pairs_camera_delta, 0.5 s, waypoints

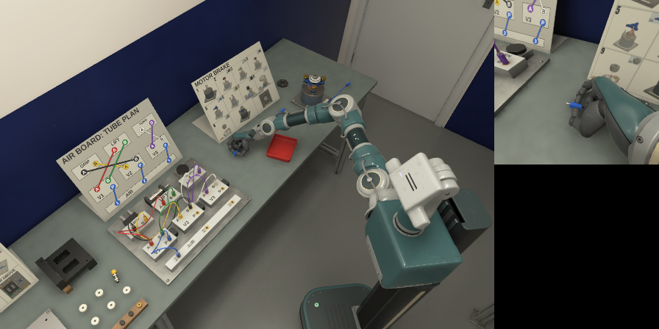R -54 -46 1656, -31 84 45, -78 -50 38, 1, tips 18 34 106, 20 56 108, 6 44 65, -10 41 58, -21 41 53. Base. Camera 2100, 0 -62 -79

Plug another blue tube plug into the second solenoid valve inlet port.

position x=+1 y=-32 z=-45 rotation rx=-0.1 ry=+0.0 rz=+0.0 grip=-1 thumb thumb_x=+0 thumb_y=+6 thumb_z=-3 index index_x=+0 index_y=-7 index_z=-4 middle middle_x=+0 middle_y=+1 middle_z=-2 ring ring_x=-1 ring_y=+1 ring_z=-1 little little_x=+0 little_y=+1 little_z=-2 | base forward=+0 left=+0 turn_left=+0.0
